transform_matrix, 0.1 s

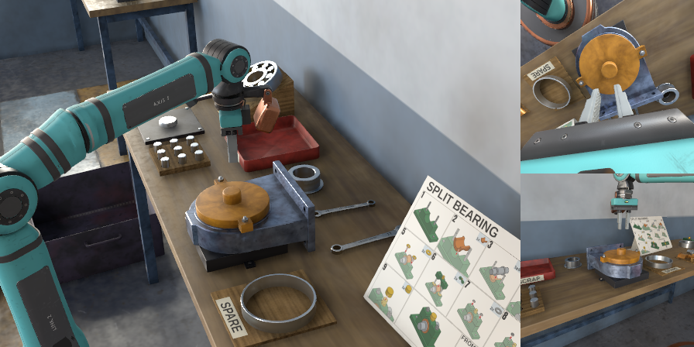R 523 66 246, 0 0 -100, 48 88 0, 26. Camera -221 -1222 1054, 46 73 -50, 83 -56 -5
matrix: -0.879 0.476 -0.001 0.523 0.476 0.879 -0.002 0.066 0.000 -0.002 -1.000 0.246; gripper: 0.026

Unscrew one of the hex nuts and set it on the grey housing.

matrix: -0.451 0.892 -0.003 0.513 0.892 0.451 -0.001 0.039 0.000 -0.003 -1.000 0.220
